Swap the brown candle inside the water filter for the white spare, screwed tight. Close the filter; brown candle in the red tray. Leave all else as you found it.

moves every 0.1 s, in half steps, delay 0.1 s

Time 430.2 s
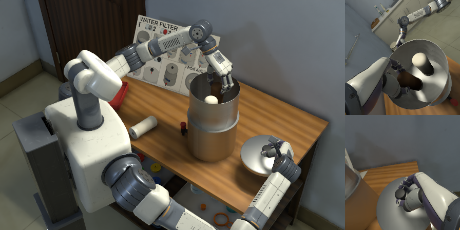C544 R581813527454564561580500560027t514526624i524568625m506567625r490543556l478541551e532807423 L537777576499600501422499563043t514482624i524424625m506425625r490460563l479461556e452768612

L500498500498424499500i499509499r500500497l500500498
L500498500498460499500
hold
L500498500500498500500m500506499r500499498l500499498
hold
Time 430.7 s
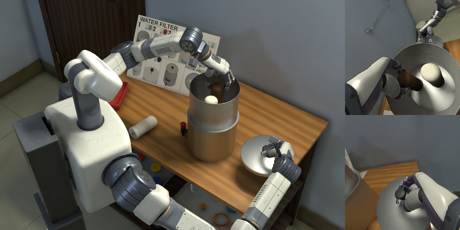C544 R581814527454564561580500560027t514526624i524568625m506567625r490543556l478541551e532807423 L537776576500600500401500515043t514483624i524426626m506426625r491460559l479461553e449766615

hold
Lt502484498r499499499l500499499
hold
L498498499
Lr500499499l500499500
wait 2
L498498499500504500500t501492499i499504499m500503499
Rt505523493 L498498499500514500500t500501500i500501500m500501500r500501500l500501500
L498498499500544500500t500502500i500498500m500498500
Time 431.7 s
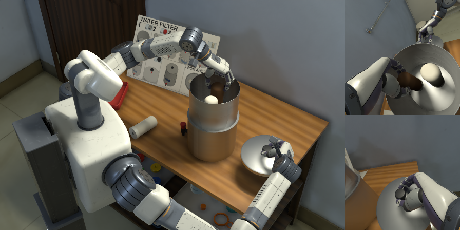C544 R581814527454564561580500560027t514526624i524568625m506567625r490543556l478541551e532807423 L537776576500600500401500515043t514483624i524425626m506425625r490458556l478458551e449766615

L500498500500576500500t500504500i500496500m500496500
L500498500500604500500t500505500i500493500m500494500r500501502l500500501
L500500500500614500500t500504500m500495500r500500504l501502503
L500500500500614500500t500502500i500497500m500497500r500501504l501501505
L501500498500604500500t501500500r500500506l501501503
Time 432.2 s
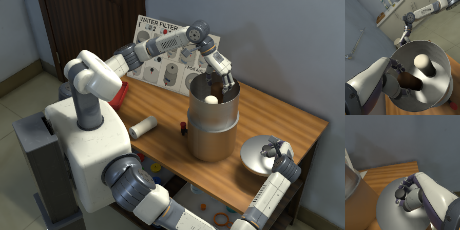C544 R581813527454564561580500560027t515526624i524568625m506567625r490543556l478541551e532807423 L537776576500600500427500569055t514488625i524418626m506419626r490460558l478459552e453768612

L499498497500568500500i499501500l500500502
Lr500500504l500500502
Lt500499500
Lr500500502l500500502
Ll500500502
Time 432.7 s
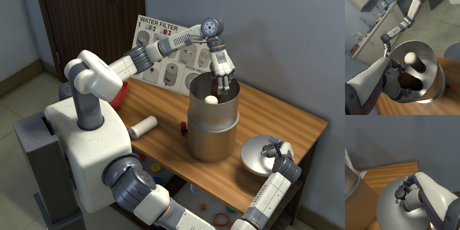C544 R581814527454564561580500560027t515526624i524568625m506567625r490543556l478541551e532807423 L537776575500600500468500595055t515488625i523418626m506418625r490460565l478460557e462765606

L502500501500500500500
Lt500494500i500506500m500506500l501500502
L500500500500498500500t500488500i500512500m500512500
L500500500500494500500i500512500m500512500
L500500500500488500500t500499499i500499499m500499499
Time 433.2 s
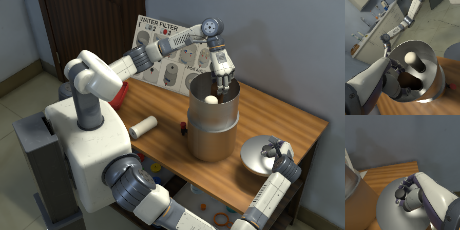C544 R581814527454564561580500560027t515526624i524568625m506567625r490543556l478541551e532807423 L537776575500600500468500595045t515484625i523424626m506423626r490460566l479461560e462765606

L499502502500478500500t501493499i500500499m500500499r500500498l500500498
L499502502500452500500t502487498i499502499m500502498r500500497
L500500500500422500500t502486498i499505499m500505498l500500497e447508534
L498500499500396500500t502485497i499509499m500508498r500500497
L498500499501384498500r500500497l501500498
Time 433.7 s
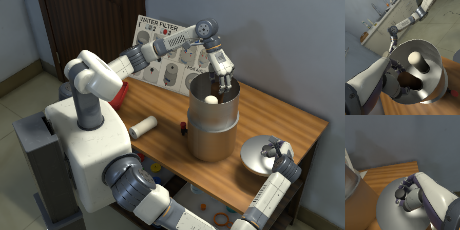C544 R581814527454564561580500560027t515526624i524568625m506567625r490543556l478541551e532807423 L537776576499600500442499581043t515482624i524424625m506424625r490460564l479460558e457767610

L499500497499390497500r500500497l501499498
L501498498498408499500r500500497l501499498
L500498500498442499500t503485498r500500497l500500498
Ll500500498
Lr500499497l500500498
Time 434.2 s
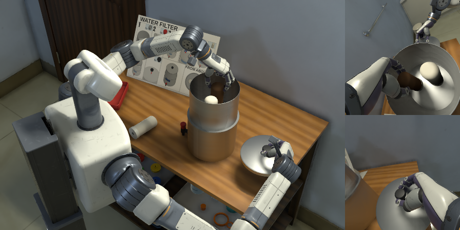C544 R581814527454564561580500560027t515526624i524568625m506567625r490543556l478541551e532807423 L537776576500600500402500517042t514482624i524425625m506425625r491460560l479460554e449766615

hold
Ll500499498
Lt502492499i499504499m500503499r499500500l500500499
L501500498500504500500t499500500i500501500m500501500r500501501l500500501
L501500498500526500500t500502500i500498500m500498500
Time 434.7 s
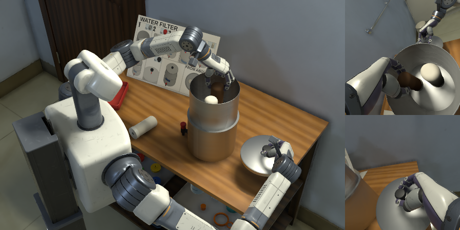C544 R581814527454564561580500560027t515526624i524568625m506567625r490543556l478541551e532807423 L537776576500600500401500515043t515482624i524425625m506425625r490459557l479459552e449765615

Rt503523493i498485495 L500500500500560500500t500504500i500496500m500496500
L500500500500592500500t500505500i500494500m500494500r500500502l500500502
L500500500500612500500t500504500m500495500l500500503
L500500500500616500500t500502500i500498500m500498500r499499505
L500500500500612500500r500500504l500500503
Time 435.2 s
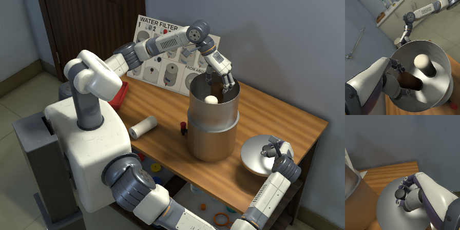C544 R581813527454564561580500560026t515526624i524568625m506567625r490543556l478541551e532807423 L537776576500600500427500569055t514488625i524419626m506418625r491460560l478460555e452767613

L499500497500586500500r500501503
L499500497500548500500t501499500r500500502
Lr500500502l500500501
Ll500500501
Lr500500502
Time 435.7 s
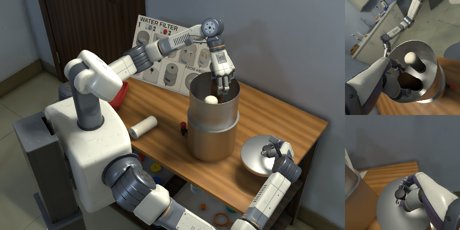C544 R581814527454564561580500560026t515526624i524568625m506567625r490543556l478541551e532807423 L537776575500600500468500595054t515488624i524419625m506419625r490460564l478460558e462765607

Ll501501502
hold
Ll500501501
hold
L502500501
Ll501500500
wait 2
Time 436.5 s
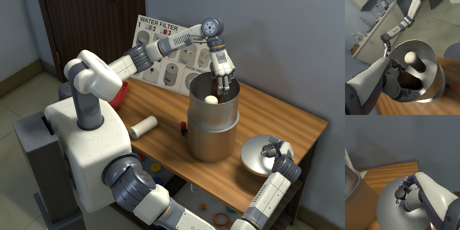C544 R581814527454564561580500560026t515526624i524568625m506567625r490543556l478541551e532807423 L537776575500600500468500595054t515488624i524419625m506419625r490460566l478461560e462765606

L497500501500498500500t500494500i500506500m500506500
L499500502500496500500t500488500i500512500m500512500
L499500502500488500500t500488500i500512500m500512500
L500500500500478500500t500499500i500500499m500499500
L499502502500450500500t500493499i499501499m500500499r500499498l500500498
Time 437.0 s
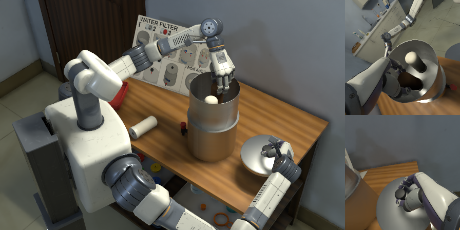C544 R581814527454564561580500560026t515526624i524568625m506567625r490543556l478541551e532807423 L537776575500600500464500593044t515484625i525425626m507425626r490460566l479461560e461765607

L499502502500420500500t502487498i499503499m499503498r500500497e450508534
L499500502500396500500t503486497i499505499m499505498l500500497
L498500499501386498500t503485497i499509499m500508498r500500497
L499498497499392497500r500500497l501499498
L501498498499408497500i499510499r500500497l501499498
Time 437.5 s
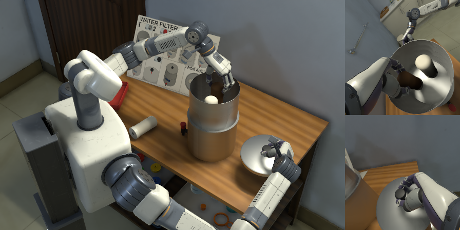C544 R581813527454564561580500560026t515526624i524568625m506567625r490543556l478541551e532807423 L537776576499600501411499546043t515482624i524424625m506424625r490460562l479461556e451766614

Rt505523493 L501498498498444499500r500500497l501499498
Li499508499l500500498
L501498498500494500500r500500497l500500498
hold
Lr499499498l500499498
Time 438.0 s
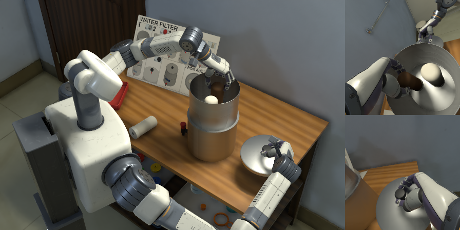C544 R581814527454564561580500560026t515526624i524568625m506567625r490543556l478541551e532807423 L537776576500600500401500514042t515482624i524425625m507425625r491460558l479460553e449765615

hold
L501498498500502500500t501492499i499504499m500503499
L501498498500506500500t500499500i500500501m500501500r501501501l500501501
L499500497500526500500t500502500i500498500m500498500l500501501
L498500499500560500500t500504500i500496500m500495500
L500500500499592502500t500504500i500494499m500494500r500500502l500500502
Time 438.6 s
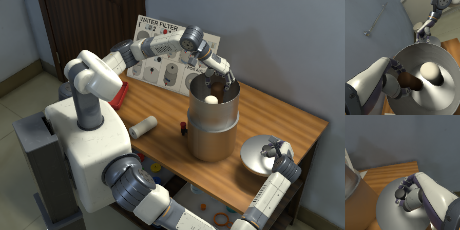C544 R581813527454564561580500560026t515526624i524568625m506567625r490543556l478541551e532807423 L537776575500600501403500524046t515485624i524424626m506424625r491460558l478460553e449765615

L501500503499610502500t500504500m500495500r500500502
L500500500500616500500t500501500m500498500r499499505l501501505
L501500498500612500500r499500504
L499500497498586499500l500501504
L499500497498548499500r500500502l500500502
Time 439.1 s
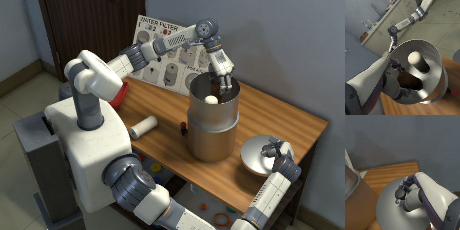C544 R581814527454564561580500560026t515526624i524568625m506567625r490543556l478541551e532807423 L537776575500600500456500590055t515488624i524418625m506419625r490460563l479461557e458766610

Li499501500r500500502l500500502
hold
L499500502r500500502
Lt500496500i500504500m500503500
L502500501502498501500t500488500i500512500m500512500
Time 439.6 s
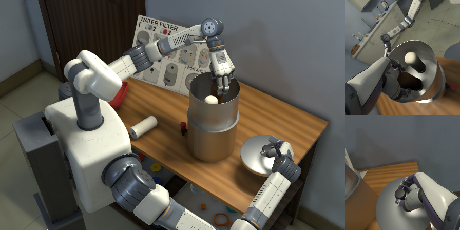C544 R581813527454564561580500560026t515526624i524568625m506567625r490543556l478541551e532807423 L537776575500600500468500595054t515488624i523419625m506419625r490460566l479461560e462765607

L501500503502496501500i500512500
L499500502500490500500t500499500i500499500m500499500
L499500502500482500500t501495499i500500499m500499499r500499499l500500499e482502512
L499500502500456500500t502489498i499502499m500501498r500500497l500500497
L500500500500428500500t502487497i499506499m499505498l501500497
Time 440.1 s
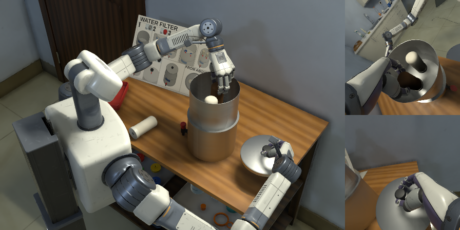C544 R581814527454564561580500560026t515526624i524568625m506567625r490543556l478541551e532807423 L537776576500600500460500592045t514483624i524423625m507423625r490460566l479461559e460765608

L498500499500400500500t502488498r500500497
L498498499501386498500t502486498i499509499m500507499r500500497l501499497
L499498497501388498500r500500497
L501498498499402497500r500500497e474480516
L501498498498436499500r500500497l500500498
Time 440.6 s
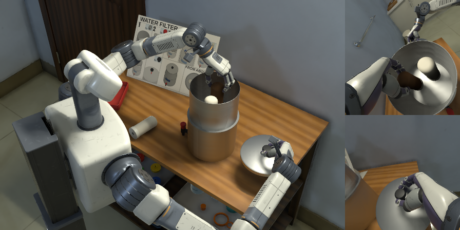C544 R581813527454564561580500560026t515526624i524568625m506567625r490543556l478541551e532807423 L537776576500600501406499535043t514482624i524424625m506425625r490460561l479460555e449766614

L501498498498468499500
Li499507499r500499497l500500498
hold
hold
L501498498500504500500t502491499i499504500m500503500
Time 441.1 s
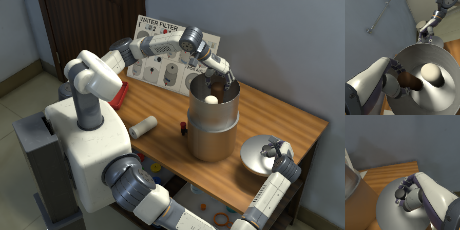C544 R581813527454564561580500560026t515526624i524568625m506567625r490543556l478541551e532807423 L537776576500600500401500514043t514483624i524425625m506425625r490459557l479460552e448764615

L500500500500514500500t500498500i500501500m500501500r500500501
L500500500500544500500t500502500i500498500m500498500r500501501l500500501
L498500499502576501500t500504500i500496500m500496500
L498500499500604500500t500505500i500496500m500495500
L500500500499616502500
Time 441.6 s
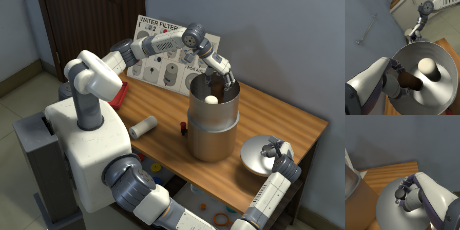C544 R581813527454564561580500560026t515526624i524568625m506567625r490543556l478541551e532807423 L537776575500600501411499546049t514486624i524422625m506422625r491460558l479460553e449765615

L502500501499616502500t500502500i500498500r500500503l501501502
L501500498500604500500t501500500m500499500r500500504l501502503
L499500497499568497500r500501503l500501505
Rt503523493 Lr499499504l500500503
L499498502500506500500r499499504l500500503
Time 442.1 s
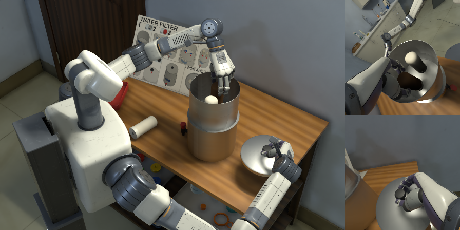C544 R582814527454564561580500560026t515526624i524568625m506567625r490543556l478541551e532807423 L537776575500600500467500595054t515488624i524419625m506419625r491461562l479462557e461764608

hold
Lr500500502
hold
Lt500488500i500512500m500512500
L499500502500496500500
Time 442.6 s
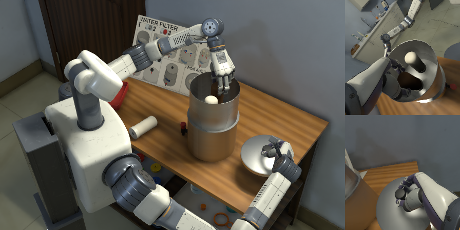C544 R582814527454564561580500560026t515526624i524568625m506567625r490543556l478541551e532807423 L537776575500600500468500595054t515488624i524419625m506419625r490460566l479462559e461764607

L499500502500492500500t500488500i500511500m500511500
L499500502500486500500t501497499i499500499m500500499l500499500
L499500502500466500500t502491498i499502499m500502498r500499498l500499498
L499502502500436500500t502485497i499505498m500505497r500500497l501500497
L499500502500406500500l501499497e440504539
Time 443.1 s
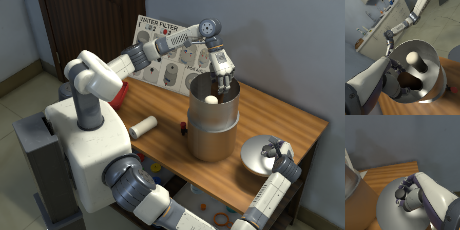C544 R582814527454564561580500560026t515526624i524568625m506567625r490543556l478541551e532807423 L537776575500600500454500589044t515483624i524424626m506424625r490459565l478461558e459765608

L498500499501388498500t501485498i499509499m499508498r500500497l501499497
L500498500501386498500t502485498r500500497
L500498500501396498500l500500498
L500498500498424499500m500508498r500500497l500500498
L500498500498458499500
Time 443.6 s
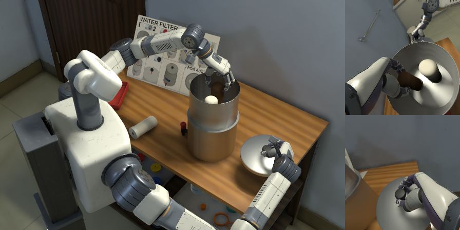C544 R581813527454564561580500560026t515526624i524568625m506567625r490543556l478541551e532807423 L537776576500600501403500526043t515482624i524425626m506425625r490460561l479460554e448764615

Lr500499497l500499498
hold
hold
Lr500499499l500499499
hold
L498498499
Lr499499499
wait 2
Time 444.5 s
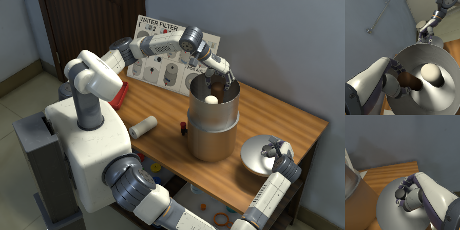C544 R582814527454564561580500560026t515526624i524568625m506567625r490543556l478541551e532807423 L537776576500600500401500514043t515483625i524425626m506425625r490458556l478458551e448763616

L498498499500504500500t501492499i499504499m500504499
L498498499500514500500t500501500i500501500m500501500r501500500
L498498499500544500500t500502500i500498500m500498500
L498498499500576500500t500504500i500496500m500496500
L500500500500604500500t500505500i500494500m500494500r500501502l500501501
L500500500500614500500t500504500l500500503
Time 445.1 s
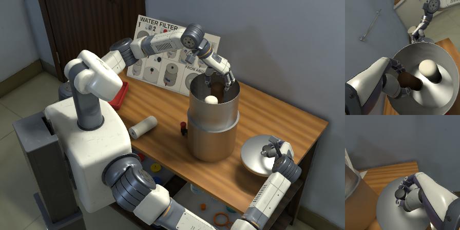C544 R581814527454564561580500560026t515526624i524568625m506567625r490543556l478541551e532807423 L537776575500600500408500538048t515485625i524422626m506423625r491458556l478458551e449764615

L500502500500616500500t500502500i500498500m500498500r500502506l500501504
L501500498500604500500r500501504
L501500498500568500500t500499500l501502505
Lr500500502l501502503
L497498501500506500500l501501503
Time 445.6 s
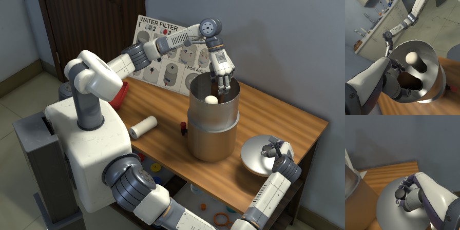C544 R582814527454564561580500560026t515526624i524568625m506567625r490543556l478541551e532807423 L537776575500600500465500594055t515488625i524418626m506419625r491460562l478460556e461764608

Lr500500502l500500502
L499500502r499500502
Rt505523493m500492497 Lt500491500i500510500m500510500r499500503l500500501
L502500501500498500500t500488500i500512500m500512500
L500500500500494500500t500489500i500512500m500512500r500500501
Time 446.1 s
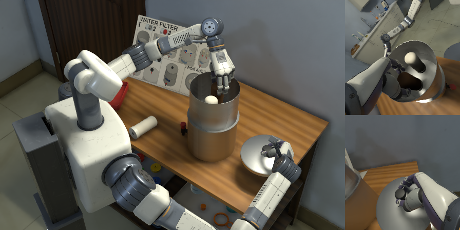C544 R581814527454564561580500560026t515526624i524568625m506567625r490543556l478541551e532807423 L537776575500600500468500595051t515486625i524420626m506420625r490460565l479461560e461763607

L500500500500486500500t500497499i500500499m500500499
L499500502500470500500t501491498i499501499m500502498r500500497l500500498
L501500503500440500500t502485497i499504498m500504497l501500497e459506528
L499500502501412498500r500500497
L498500499501392498500t501485498i499509499m500509498r500500497l501499497
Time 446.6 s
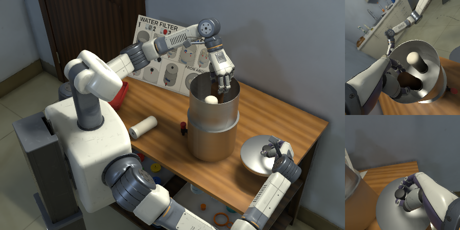C544 R581814527454564561580500560026t516525625i524568625m507566625r490543556l478541551e532807423 L537776576499600500450500587044t515482624i524424625m506424625r490460564l479461558e457765610

L498498499500386500500r500500497
L500498500498394499500l500500498
L500498500498416499500r500499497l500500498e483482510
L500498500498452499500
L500500500500482500500t502485497r500499497l500499498
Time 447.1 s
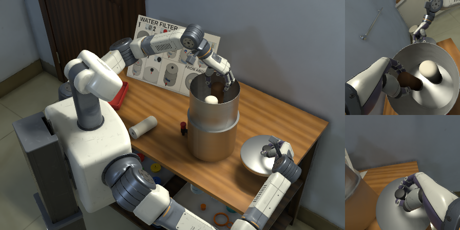C544 R581814527454564561580500560026t516525625i524568625m507566625r490543556l478541551e532807423 L537776575500600500403500522043t515482625i524425626m506424625r490460560l479460555e448763616

hold
hold
Lm500508498r500499498l500499498
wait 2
L500498500500504500500t501491499i499505499m500505499
L500498500500512500500t500498500i500501500m500501500r500500501l500500501
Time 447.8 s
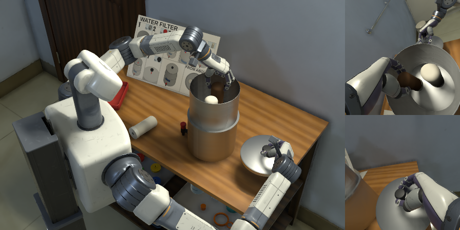C544 R581814527454564561580500560026t516525625i524568625m507566625r490543556l478541551e532807423 L537776575500600500401500515043t515482624i524425626m506425625r490458556l478458551e448762616

L500500500500542500500t500502500i500498500m500498500
L498500499500576500500t499504500i500496500m500496500
Rt503523493m500493498 L497500501500604500500t499505500i500494500m500494500r500501502l500501501
L499500502500616500500r500500503l501502503
L500500500500614500500t500502500m500498500r500501504l501502505
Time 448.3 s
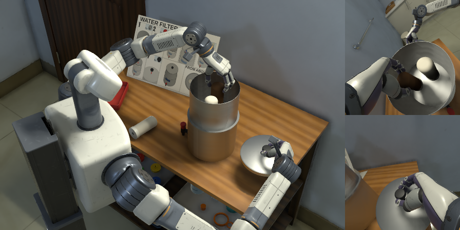C544 R581813527454564561580500560026t516525625i524568625m507566625r490543556l478541551e532807423 L537776575500600501416500554051t515486625i524421626m506421625r490459557l478459552e450764615

L501500498500604500500i499500500
L501498498500568500500r500501505l500500503
Lr500500504l500500502
L499500502500506500500r500500504
L497500501l500500502
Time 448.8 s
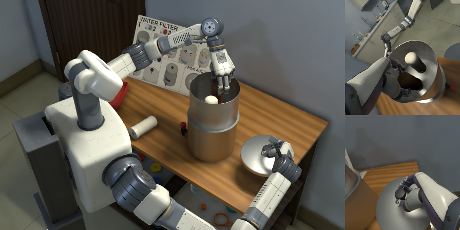C544 R582814527454564561580500560026t515526624i524568625m507567625r490543556l478541551e532807423 L537776575500600500468500595055t515488625i523419626m506418625r490460564l478460557e461763607

hold
Lt500489500i500511500m500511500l501500501
L500500500500496500500t500488500i500512500m500512500
L500500500500492500500t500489500i500512500m500512500
L499500502500486500500t500496499i500501499m500501499
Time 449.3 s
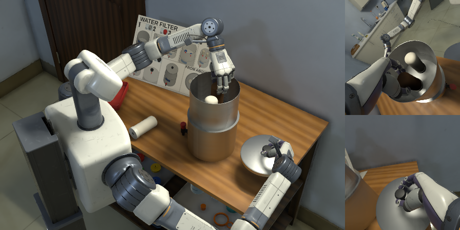C544 R582814527454564561580500560026t515526624i524568625m507567625r490543556l478541551e532807423 L537776575500600500468500595044t515483625i524425626m506425626r490460566l479461559e461763608

L501500503500468500500t502486497i499504498m500504497r500500498l500500498
L501502503502438501500t503477495i499508498m499508496r500500497e455500530
L499498502500410500500t503477495i499510498m499510497l500500497
L499496502501390498500t502477495i498513498m499513497r500500497
L500494500501388498500r500500497l501499498
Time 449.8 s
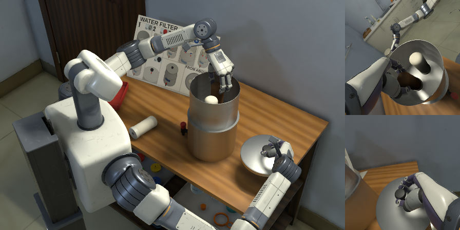C544 R581813527454564561580500560026t515526624i524568625m507567625r490543556l478541551e532807423 L537776576499600500436499577042t516481624i524425626m506424625r490460563l479460557e454763612

L500490500501396498500l501499498
L500488500498422499500r500500497l500499498
L500490500498456499500
Lt501476494r500500497l500500498
hold
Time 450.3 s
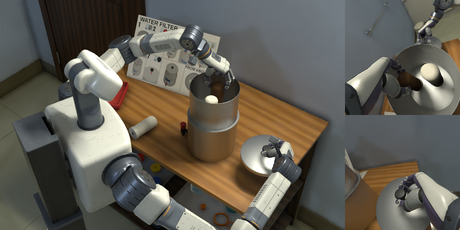C544 R582814527454564561580500560026t515526624i524568625m507567625r490543556l478541551e532807423 L537775576500600500401500516042t516482625i523425626m506425625r491460559l479459554e447761616

L499500497500500500500i499513497r499499498l500499498
hold
hold
L498482499r500499499l500500499
L498464499
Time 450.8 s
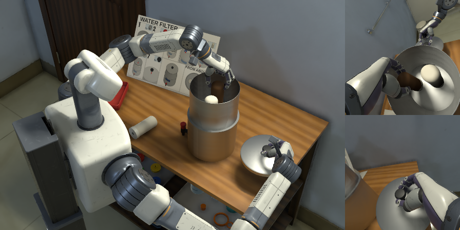C544 R581814527454564561580500560026t515526624i524568625m507567625r490543556l478541551e532807423 L537775575500600500401500514042t515482624i524426626m506425625r490459557l478458552e448760616

L500442500
L500426500t501476494r500498499
L500404500
L498390499
L498380499
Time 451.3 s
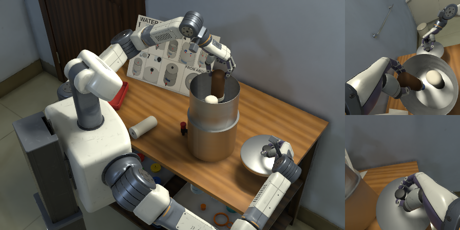C544 R581814527454564561580500560026t515526624i524568625m507567625r490543556l478541551e532807423 L537759576500600500401500514042t515482624i524426625m506425625r490457556l478459551e451754614

L494378501e517424478
L477386509500494500500
L452400521500486500500
L421436534500476500500
L399466545500468500500
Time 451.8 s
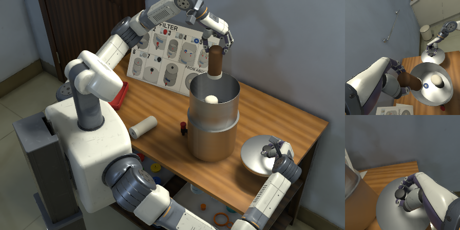C544 R582814527454564561580500560026t515526624i524568625m507567625r490543556l478541551e532807423 L532733578500600500400500509042t515482624i524426625m506425625r490457556l478459551e453738611

L387492549500464500500
L385496552500464500500e405500539
L386500550502466501500e389492535
L387502549502466501500e386492529
L388512550499468502500e388510525
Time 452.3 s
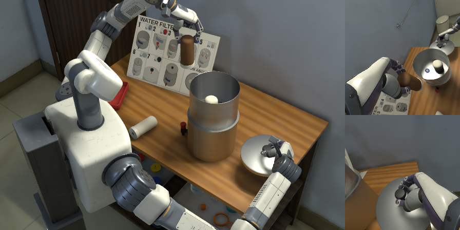C544 R582814527454564561580500560026t515526624i524568625m507567625r490543556l478541551e532807423 L506731589500600500402501481042t515482624i524426625m506425625r490457556l478459551e433737619

L393526553499470502500e394524520
L402544559499474502500
L412560558502480501500
L417568557500484500500
L420570557500484500500
